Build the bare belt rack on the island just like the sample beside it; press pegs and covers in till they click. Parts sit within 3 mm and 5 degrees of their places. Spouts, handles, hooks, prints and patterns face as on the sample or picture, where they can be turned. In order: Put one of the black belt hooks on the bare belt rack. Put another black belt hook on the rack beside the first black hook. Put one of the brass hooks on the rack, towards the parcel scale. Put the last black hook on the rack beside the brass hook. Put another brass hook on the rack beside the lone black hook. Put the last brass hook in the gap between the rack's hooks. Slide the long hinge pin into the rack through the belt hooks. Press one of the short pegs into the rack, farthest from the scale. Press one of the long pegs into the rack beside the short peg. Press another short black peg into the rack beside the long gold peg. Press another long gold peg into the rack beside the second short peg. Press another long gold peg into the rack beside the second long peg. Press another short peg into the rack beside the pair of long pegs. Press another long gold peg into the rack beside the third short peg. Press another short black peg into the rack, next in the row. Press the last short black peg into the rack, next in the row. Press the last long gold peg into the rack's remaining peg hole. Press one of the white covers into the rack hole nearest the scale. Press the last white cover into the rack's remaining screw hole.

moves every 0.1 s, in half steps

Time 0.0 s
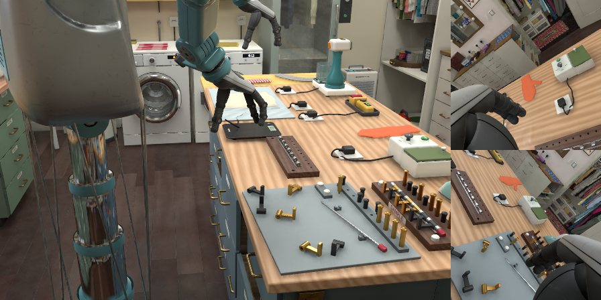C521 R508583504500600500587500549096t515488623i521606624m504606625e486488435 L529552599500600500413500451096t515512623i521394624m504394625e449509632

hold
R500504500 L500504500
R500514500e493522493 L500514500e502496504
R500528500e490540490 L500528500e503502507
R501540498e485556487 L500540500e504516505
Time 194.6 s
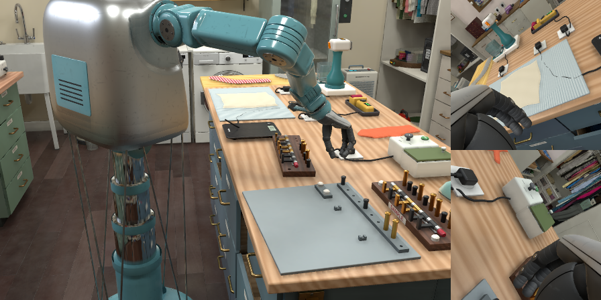C521 R585627562508598481595499532020t514530624i524564625m506564625e532535511 L444600734500600500416500446060t515491625i521416626m504415625e354536707

R528500395500498500500
R525500395500498500500
R525502395499496502500
R525502395
R525502395500498500500
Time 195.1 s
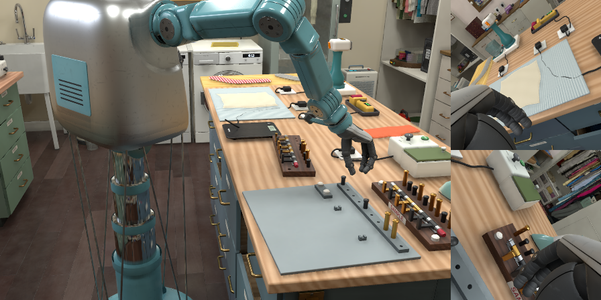C521 R592627534508598481594499535020t514530624i524564625m506564625e530522509 L444600734500600500416500446060t515491625i521416626m504415625e354536707

R526504398500498500500
R525506402
R519508418499498502500
R516508433
R514508442500498500500
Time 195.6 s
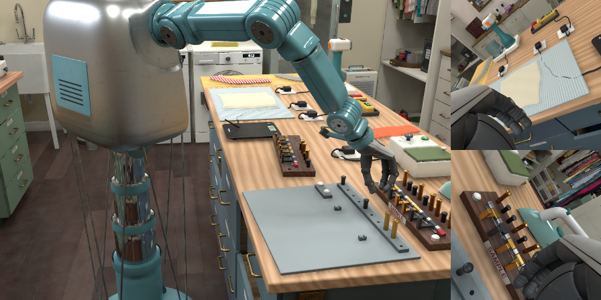C521 R598628510507598481593500536020t514530624i524564625m506564625e526526504 L444600734500600500416500446060t515491625i521416626m504415625e354536707

R511512449
R510518458
R507516476
R503508492
hold
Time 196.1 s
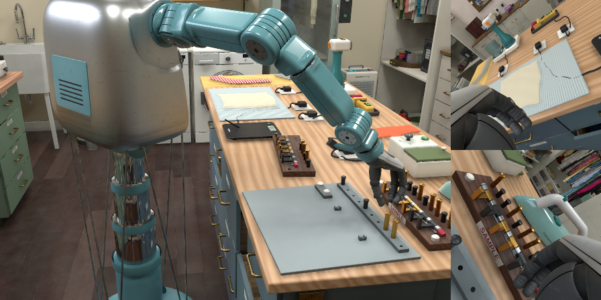C521 R600632501508598481593500537020t514530624i524564625m506564625e524534502 L444600734500600500416500446060t515491625i521416626m504415625e354536707

hold
R501516496
R500532493
R503534495
R502526497e511518513
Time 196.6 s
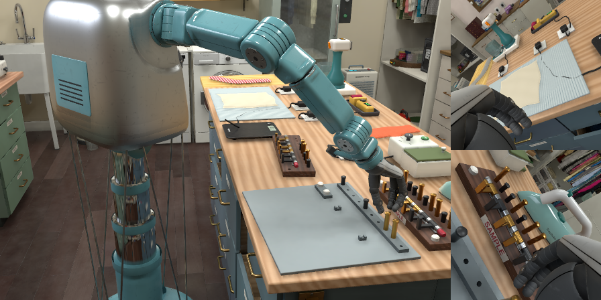C521 R600637500508598481593500537020t514530624i524564625m506564625e524539502 L444600734500600500416500446060t515491625i521416626m504415625e354536707

R501518498499500502500
R500516497499498502500
R503518495t501503500i500499500m500497500e525504527
R502516494t501506500i500496500m500495500
R504510498500502497500m500495500
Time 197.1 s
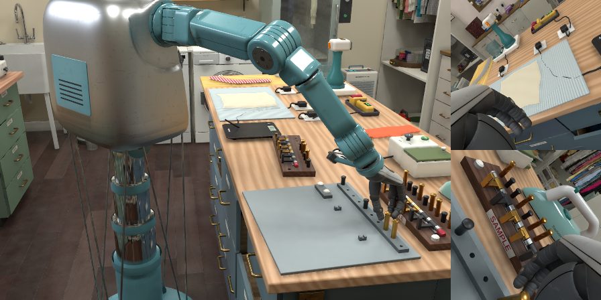C521 R600641499507598481593501538015t515532624i524563625m506562626e529540507 L444600734500600500416500446060t515491625i521416626m504415625e354536707

R503506500t500505500i500496500m500494500
Rt500504500i500496500m500494500
Rt500504500i500496500m500494500
Rt500499500i500496500m500500499
Ri500495500
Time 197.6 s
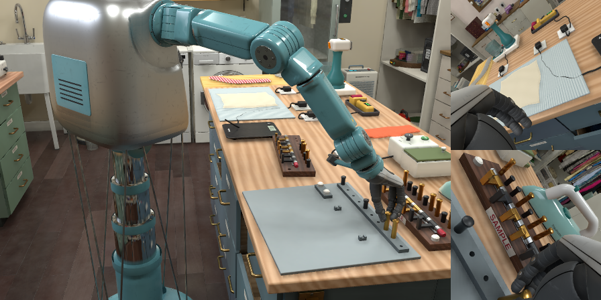C521 R600641499508598481593500537006t515536625i524557625m507556627e530540508 L444600734500600500416500446060t515491625i521416626m504415625e354536707

Ri500495500
Rt500505499i500500499m500497500
Rt501510498i499500499m500495499
Rt501510497
Ri499497499
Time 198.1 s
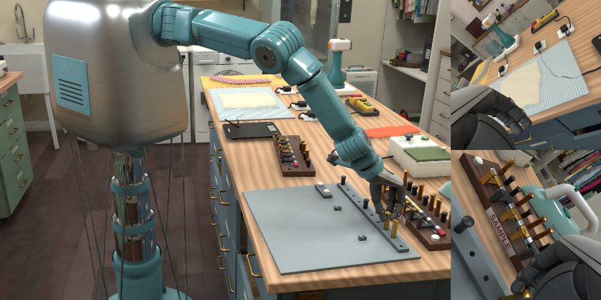C521 R600641499508598481593500537004t516537625i523556625m507556626e530540508 L444600734500600500416500446060t515491625i521416626m504415625e354536707

Rm499495498
R498496499t499507498
R498492499m499495497
R497488500
R499482502
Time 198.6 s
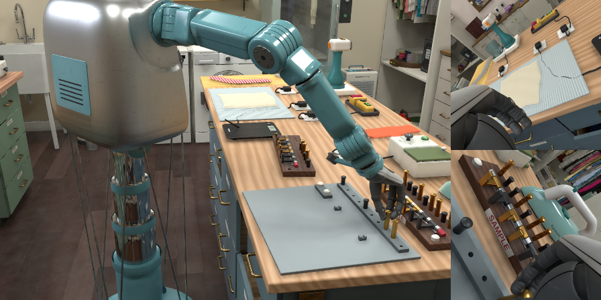C521 R600640499508598481593500537004t516537624i523555625m506556625e528539506 L444600734500600500416500446060t515491625i521416626m504415625e354536707

R498472503
R497462510
R494454533
R488450558
R484456582501502498500t499509497m500495498
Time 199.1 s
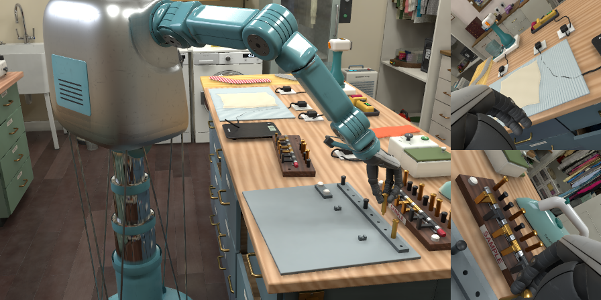C521 R598630505508598481593500537004t516537624i523555625m506556625e525529502 L444600734500600500416500446060t515491625i521416626m504415625e354536707

R481468592t500510497m500494498
R480478598500502500500t500511496i499496498m500494497
R478486600500502500500m500493497
R477490601
R476494603503502500500
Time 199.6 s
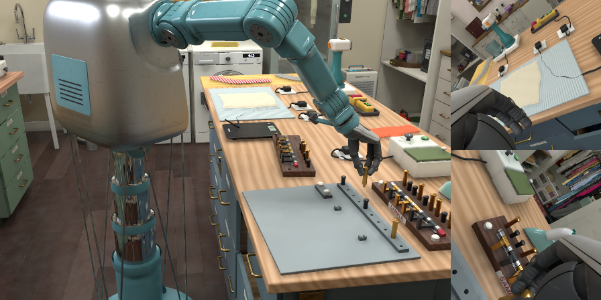C521 R593624531508598480594499535003t516538624i523555625m506556625e525525503 L444600734500600500416500446060t515491625i521416626m504415625e354536707

R475496605
R475498605500502500500
R475500605500502500500
R477500606500502500500
R475500605500502500500t499509497i500497499
